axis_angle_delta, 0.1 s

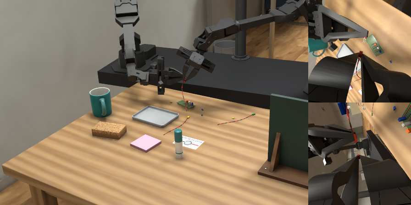R 373 -39 110, -37 93 -4, 5 -2 -100, 4. L 414 -13 118, 16 -46 -87, -19 85 -48, 6. Camera 1861 679 791, -78 -45 -43, -47 88 -7

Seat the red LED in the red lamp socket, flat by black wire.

right position: 0.2 0.1 -0.1; rotation: 0.40 0.18 -0.90 0.6; gripper: 0.0
left position: 0.0 0.0 0.1; rotation: 0.97 0.24 -0.08 0.1; gripper: 0.0
